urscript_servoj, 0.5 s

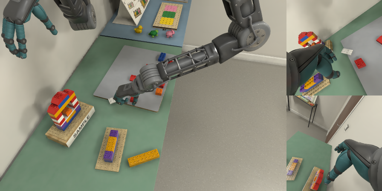R joints 5 -7 -31 142 -24 -115 14, 379 -85 475, 0 0 -100, 100 0 0, 96, tips 15 -12 123, 21 106 124, 4 106 125, -13 107 122. L joints -18 35 -45 109 32 -39 -35, 200 63 94, 0 0 -100, -29 96 0, 39, tips 15 -20 124, 24 -74 125, 6 -74 126, -10 -40 66. Torso joints 625. Base. Camera 653 391 800, -56 -31 -77, -47 88 0
servoj([0.0883, -0.1229, -0.5460, 2.4788, -0.4111, -2.0036, 0.2460]) # right
rq_move(0) # right
set_thumb([0.015, -0.012, 0.123]) # right
set_index([0.021, 0.106, 0.124]) # right
set_middle([0.004, 0.106, 0.125]) # right
set_ring([-0.013, 0.107, 0.122]) # right
servoj([-0.3114, 0.6121, -0.7876, 1.9093, 0.5542, -0.6791, -0.6081]) # left
rq_move(151) # left
set_thumb([0.015, -0.020, 0.124]) # left
set_index([0.024, -0.074, 0.125]) # left
set_middle([0.006, -0.074, 0.126]) # left
set_ring([-0.010, -0.040, 0.066]) # left
set_torso([0.625])
set_base([0.000, 0.000, 0.0000])

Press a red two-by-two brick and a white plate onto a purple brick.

servoj([0.0914, -0.1238, -0.5468, 2.4785, -0.4124, -2.0060, 0.2454]) # right
servoj([-0.6256, 0.5719, -0.7896, 1.9750, 0.2369, -0.5667, -0.5507]) # left
set_thumb([0.015, -0.019, 0.124]) # left
set_middle([0.006, -0.074, 0.125]) # left
set_torso([0.624])
set_base([0.000, 0.000, 0.0001])
